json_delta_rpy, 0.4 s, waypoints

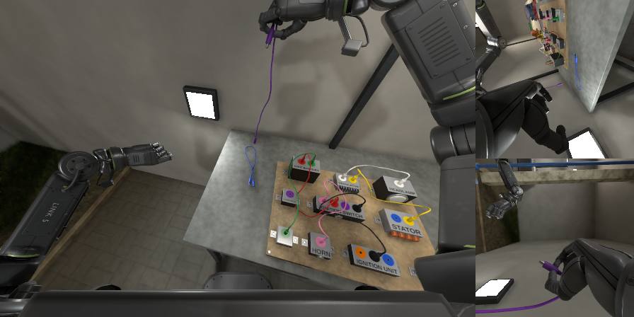R 564 -68 528, 67 40 -62, -22 91 36, 1, tips 15 30 90, 15 49 91, 5 38 52, -9 36 47, -18 36 42. L 492 260 220, 86 -13 -50, 15 99 0, 32, tips 12 -9 91, 13 -70 92, 6 -37 62, -8 -34 55, -18 -32 50. Base. Head 0 50. Camera 131 1 619, 64 0 -77, 0 -100 0

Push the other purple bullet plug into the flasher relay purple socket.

{"right": {"position": {"x": -43.5, "y": -13.2, "z": 55.1}, "rotation": {"roll": -12.1, "pitch": -13.3, "yaw": 5.0}, "grip": 0.00, "thumb": {"thumb_x": 0.4, "thumb_y": 7.2, "thumb_z": -3.7}, "index": {"index_x": 1.0, "index_y": -6.1, "index_z": -3.0}, "middle": {"middle_x": 0.0, "middle_y": 0.0, "middle_z": -0.1}, "ring": {"ring_x": -0.1, "ring_y": 0.2, "ring_z": -0.3}, "little": {"little_x": 0.3, "little_y": 0.0, "little_z": 0.0}}, "left": {"position": {"x": -0.4, "y": -0.1, "z": -0.7}, "grip": 0.40, "thumb": {"thumb_x": 0.1, "thumb_y": 0.0, "thumb_z": 0.2}, "index": {"index_x": 0.0, "index_y": -0.1, "index_z": 0.0}, "middle": {"middle_x": 0.0, "middle_y": 0.0, "middle_z": 0.1}, "ring": {"ring_x": -0.1, "ring_y": 0.5, "ring_z": -0.8}, "little": {"little_x": 0.2, "little_y": 0.1, "little_z": -0.1}}, "base": {"forward": 0.0, "left": 0.1, "turn_left": 0.0}, "head": {"pan": -0.1, "tilt": 0.0}}
